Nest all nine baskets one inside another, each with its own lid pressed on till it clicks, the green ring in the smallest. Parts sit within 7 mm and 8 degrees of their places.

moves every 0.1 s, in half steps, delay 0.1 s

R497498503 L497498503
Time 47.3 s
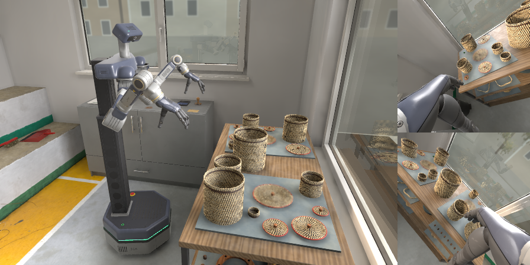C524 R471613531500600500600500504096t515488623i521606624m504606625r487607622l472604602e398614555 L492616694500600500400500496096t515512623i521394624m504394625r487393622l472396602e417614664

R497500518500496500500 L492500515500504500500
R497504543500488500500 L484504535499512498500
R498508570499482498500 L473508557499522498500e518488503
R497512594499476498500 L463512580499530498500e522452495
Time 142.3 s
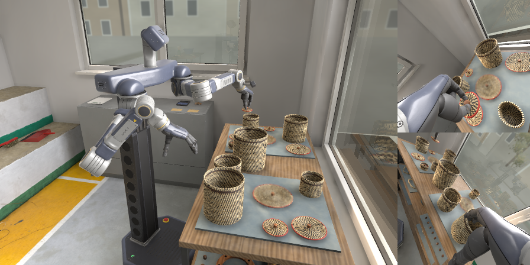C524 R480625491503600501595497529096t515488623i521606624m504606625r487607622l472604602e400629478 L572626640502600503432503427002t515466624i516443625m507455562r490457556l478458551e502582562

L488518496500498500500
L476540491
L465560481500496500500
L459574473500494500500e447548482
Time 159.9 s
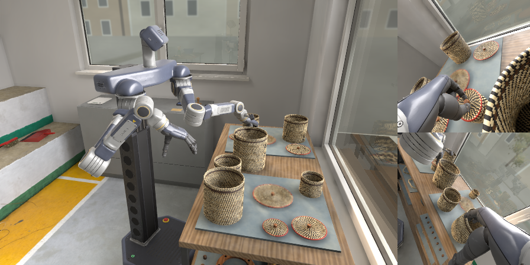C524 R480625491504600501595496529096t515488623i521606624m504606625r487607622l472604602e401629478 L579667623504600501416504446001t515464624i516441626m506455563r490457555l478458550e495611561

L500524504
hold
hold
L502502504
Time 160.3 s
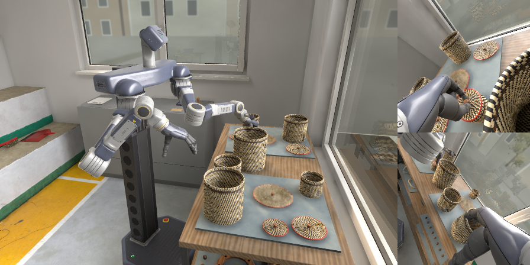C524 R480626491503600501595496529096t515488623i521606624m504606625r487607622l472604602e401629478 L579667623504600501416504446001t515464624i516441626m506455563r490457555l478458550e495610561

L506478506
L524446513
L539424521e546460509
L553426529e565456518
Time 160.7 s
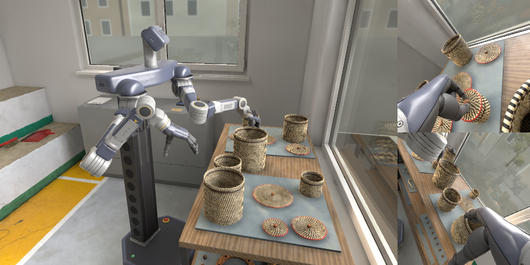C524 R481625491503600501595497530096t515488623i521606624m504606625r487607622l472604602e401629478 L584658625503600502416503446001t515464624i516441626m506455563r490457555l478458550e501605562

L567436534e573466528
L575444536e573472534
L577448536500502500500e569472538
L575446536e565474542
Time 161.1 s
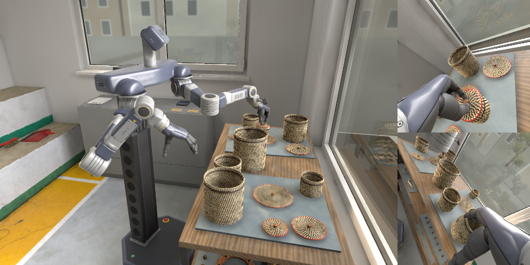C524 R481625491503600501595497529096t515488623i521606624m504606625r487607622l472604602e400629478 L600645632502600502416503447001t515464624i516441626m506455563r490457555l478458550e517598569

L569446534500500498500e561470544
L555458528
L539468521
L520482511
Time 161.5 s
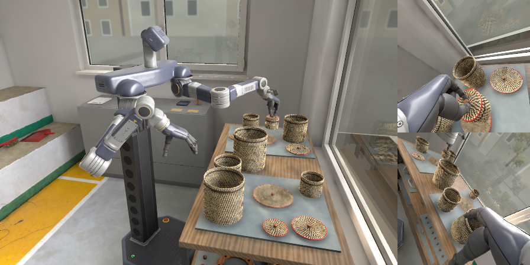C524 R481625491503600501595497530096t515488623i521606624m504606625r487607622l472604602e400629478 L613636638502600502416503447001t515464624i516441626m506455563r490457555l478458550e527593578

hold
hold
hold
hold
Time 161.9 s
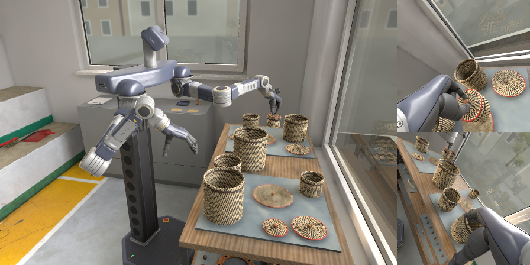C524 R480625491503600501595497530096t515488623i521606624m504606625r487607622l472604602e400629478 L614635638503600502416503446001t515464624i516441626m506455563r490457555l478458550e528593578

hold
L498500500
hold
hold
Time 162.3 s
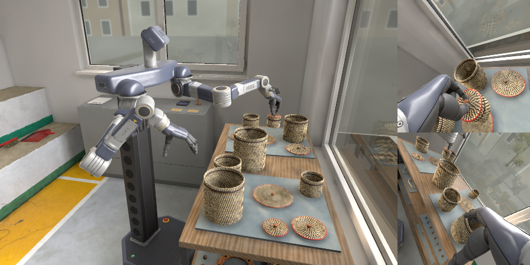C524 R481625491503600501595497530096t515488623i521606624m504606625r487607622l472604602e400629478 L614636638503600502416503447001t515464624i516441626m506455563r490457555l478458550e528593578

hold
hold
B501497498
B505488493
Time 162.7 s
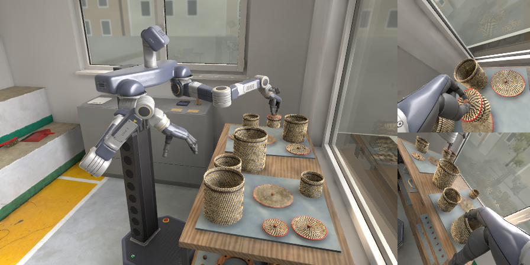C524 R480625491503600501596497529096t515488623i521606624m504606625r487607622l472604602e400629477 L614636637503600502415503447001t515464624i516441626m506455563r490457555l478458550e528593578

B510477487
B514466482
B517457477
B519450473
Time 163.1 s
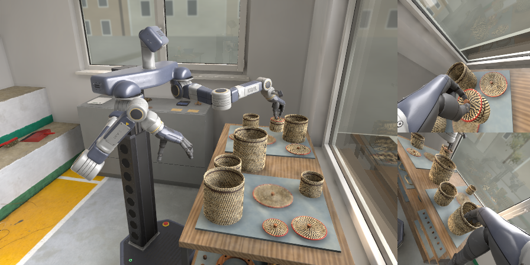C524 R474625474503600501597497524096t515488623i521606624m504606625r487607622l472604602e393629465 L615636613503600501413503451001t515464624i516441626m506455563r490457555l478458550e525593558

L496496498502500500500 B521445469
B522441467
L497498504 B523440467
B523441468
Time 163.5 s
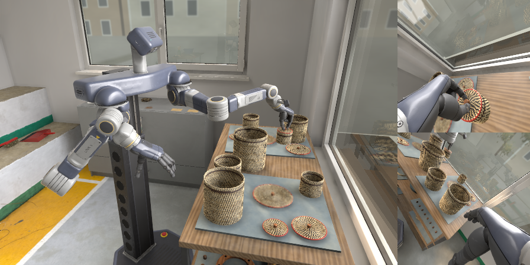C524 R458625443503600501599497515096t515488623i521606624m504606625r487607622l472604602e376629442 L612636568503600502408503460001t515464624i516441626m506455563r490457555l478458550e517593522

B522443469
B520448471
B517455475
B514464480
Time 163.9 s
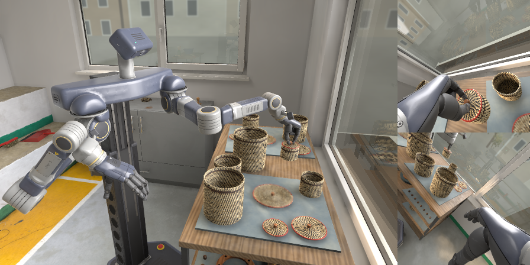C524 R441626416504600501600496506096t515488623i521606624m504606625r487607622l472604602e360629424 L605635527503600502405504468001t515464624i516441626m506455563r490457555l478458550e508593491

B510474486
B506485491
hold
hold
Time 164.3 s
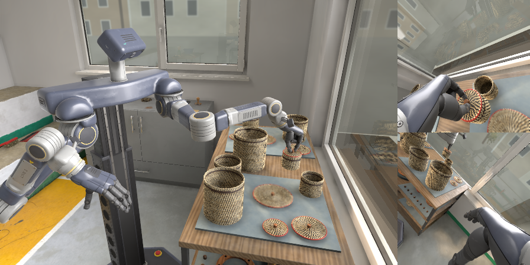C524 R434626408504600501600496503096t515488623i521606624m504606625r487607622l472604602e354629417 L602635514503600502404504471001t515464624i516441626m506455563r490457555l478458550e504593480

hold
hold
hold
hold
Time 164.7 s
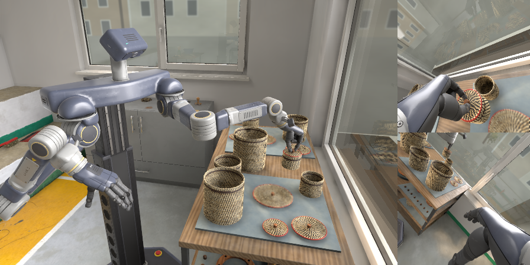C524 R435625409503600500600497503096t515488623i521606624m504606625r487607622l472604602e354629418 L603636516503600501404503471001t515464624i516441626m506455563r490457555l478458550e504593481

Lt503485495
hold
hold
hold
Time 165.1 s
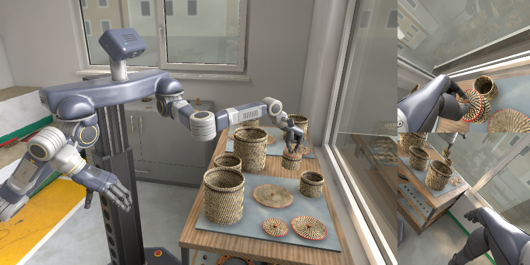C524 R435625409503600500600497503096t515488623i521606624m504606625r487607622l472604602e354629418 L602636515503600501404503471001t515464624i516441626m506455563r490457555l478458550e504593481

hold
hold
L524502497
L554506492
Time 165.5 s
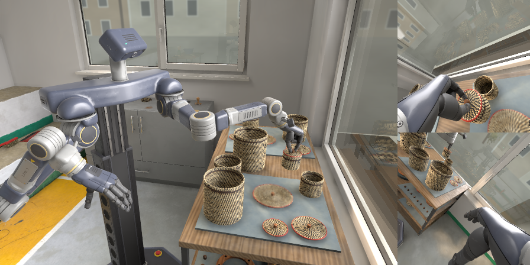C524 R435625409503600500600496503096t515488623i521606624m504606625r487607622l472604602e354629418 L604636515503600501404504471001t515464624i516441626m506455563r490457555l478458550e505594481

L582510489
L596512487
L584510489498498499500
L561508494e548500548
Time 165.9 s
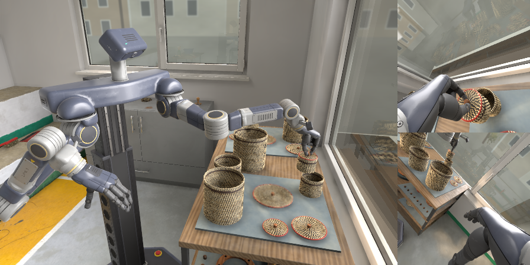C524 R435625409503600500600497503096t515488623i521606624m504606625r487607622l472604602e354629418 L623639512502600502404503471001t515464624i516441626m506455563r490457555l478458550e520596493

L530502497
hold
hold
hold
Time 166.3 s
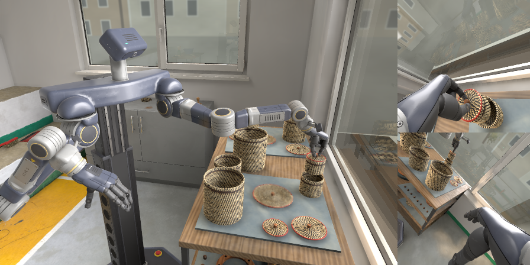C524 R435625409503600500600497503096t515488623i521606624m504606625r487607622l472604602e354629418 L627639511503600501405503470001t515464624i516441626m506455563r490457555l478458550e523596496

hold
hold
hold
hold
hold
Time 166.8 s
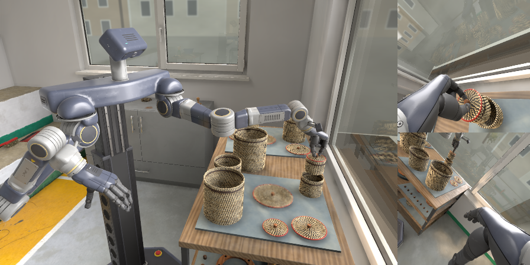C524 R435625409503600500600497503096t515488623i521606624m504606625r487607622l472604602e354629418 L627639511503600501405503470001t515464624i516441626m506455563r490457555l478458550e523596496

hold
L498496501
hold
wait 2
L496514499
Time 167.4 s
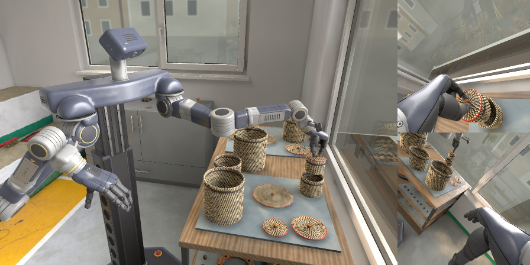C524 R435625409503600500600497503096t515488623i521606624m504606625r487607622l472604602e354629418 L627639511503600501405503470001t515464624i516441626m506455563r490457555l478458550e523596496

L495530497501500498500
L495534497
L496526499
L497524503
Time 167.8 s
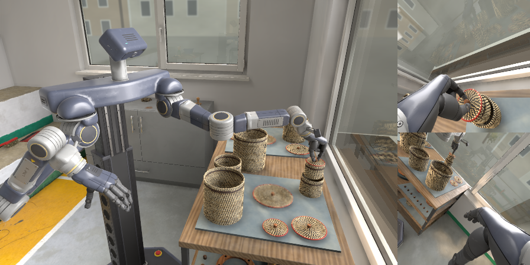C524 R435625409503600500600497503096t515488623i521606624m504606625r487607622l472604602e354629418 L627645510504600502405505470001t515464624i516441626m506455563r490457555l478458550e521600495

L499526502
L499536502
L499546502e499522504
L499552502e502522506
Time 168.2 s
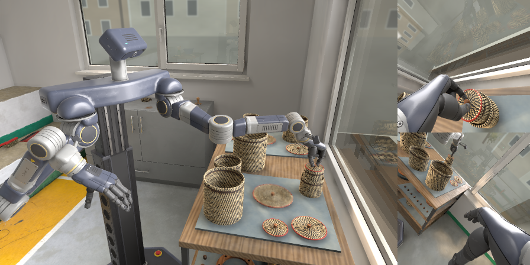C524 R435625409503600500600497503096t515488623i521606624m504606625r487607622l472604602e354629418 L627654510504600502405504470001t515464624i516441626m506455563r490457555l478458550e521604495

L498548501e502522506
L498538501
L499526502
L499520502t501485495
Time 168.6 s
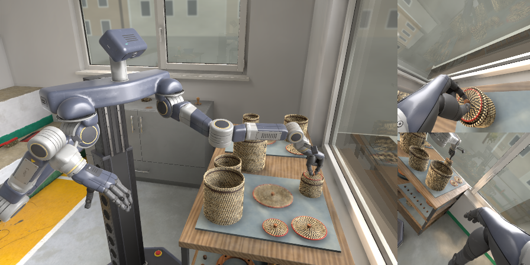C524 R435625409503600500600497503096t515488623i521606624m504606625r487607622l472604602e354629418 L627663510504600502405505470001t515464624i516441626m506455563r490457555l478458550e521608496

L497518503
L498512501
L498506501t501489496i502511496
L499500502t501496499i501504499
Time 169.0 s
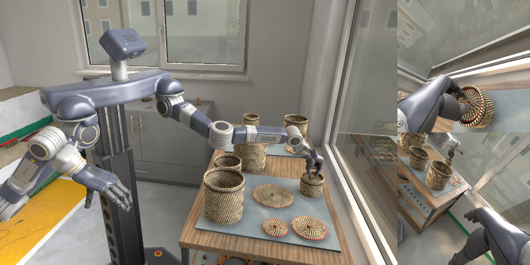C524 R435625409503600500600497503096t515488623i521606624m504606625r487607622l472604602e354629418 L627666510504600502405505470001t515464624i516441626m506455563r490457555l478458550e521610497

Lt500501500i500499500
Lt500502500i499498500
Lt500503500i499497500
L498494501t500504500i499496500
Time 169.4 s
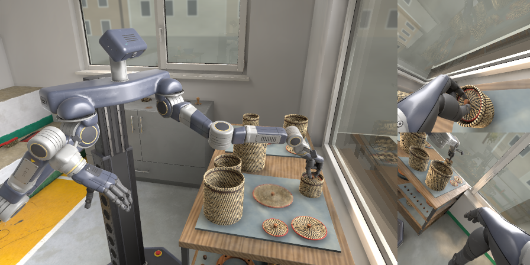C524 R435625409503600500600497503096t515488623i521606624m504606625r487607622l472604602e354629418 L627666510504600501405505470005t515467624i515439626m506455563r490457555l478458550e521610497

L496490501t501505500i500496500m500501505r500502504l500502504
L497486503m500501504l500501503
L499480502t500502500m500501508r500502507l501502506
L499474502m500500505l500501502
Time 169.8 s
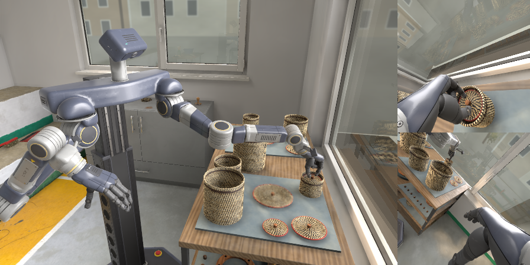C524 R435625409503600500600497503096t515488623i521606624m504606625r487607622l472604602e354629418 L627663510504600502405505470011t515471624i515435626m507456567r490459560l478460554e521609496

L499474502l501502503
L498480501m500500502r500500502l501501503
L498488501m500500502r500500502
L499494502m500500502r500500502
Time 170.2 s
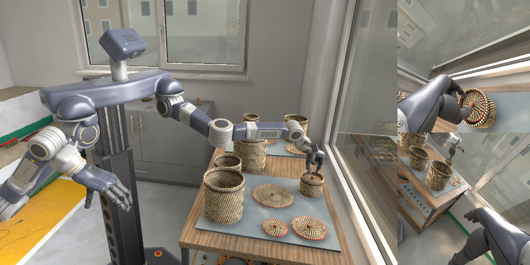C524 R435625409503600500600497503096t515488623i521606624m504606625r487607622l472604602e354629418 L627659510504600501405505470011t515472624i515435626m507457572r490459564l479461558e521607496

Lm500500502r500500502l500500501
L499498502m500500502
Ll500500501
L496496499t500503500i500498499
L486482490500498500500
L473470473500494500500
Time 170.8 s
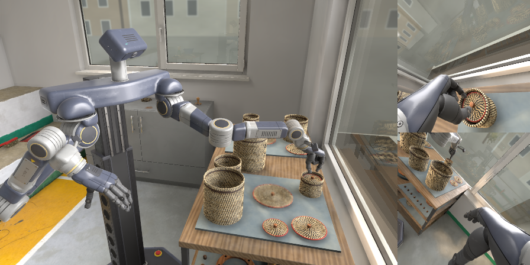C524 R435625409503600500600497503096t515488623i521606624m504606625r487607622l472604602e354629418 L626658510504600501405504470012t515473624i515434625m507457574r490459566l479461560e520606495

L452474452500490500500e454492458
L433490433500488500500e436500449
L424504423500486500500
L424514423500486500500
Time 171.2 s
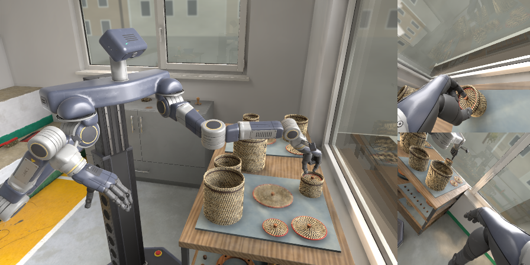C524 R435625409503600500600497503096t515488623i521606624m504606625r487607622l472604602e354629418 L615654497505600502407505463015t515475624i515433625m507456574r490459566l479461560e507607484

L427520426499488502500
L428526428499488502500e440522476
L428530428501486502500e444520482
L427532426501486502500e450524488
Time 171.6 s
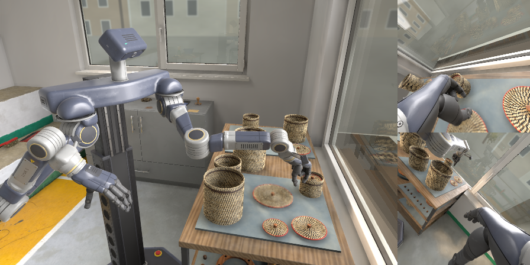C524 R435625409503600500600497503096t515488623i521606624m504606625r487607622l472604602e354629418 L599659480504600501411504454015t515475624i515433625m507456574r490459566l479461560e493613478

L429532426500488500500e455520491
L430534427500488500500e462516493
L430534428499488502500e470514497
L433532433499488502500e479510498
